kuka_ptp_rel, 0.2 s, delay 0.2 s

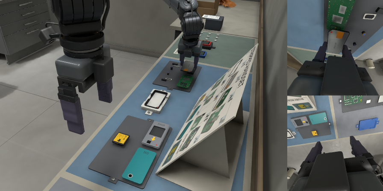R joints -64 124 12 121 -33 -12 138, 307 -385 258, 0 0 -100, 0 -100 0, 94. L joints 5 26 -31 79 -37 -78 -24, 367 303 62, 0 34 -94, -100 -2 0, 52. Torso joints 731. Base. Camera 532 -689 540, -30 77 -56, 93 37 2

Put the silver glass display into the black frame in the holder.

L: PTP_REL {A1 0.63, A2 -2.89, A3 -4.15, A4 0.53, A5 1.92, A6 -2.94, A7 2.03}
L: GRIP(49.0)
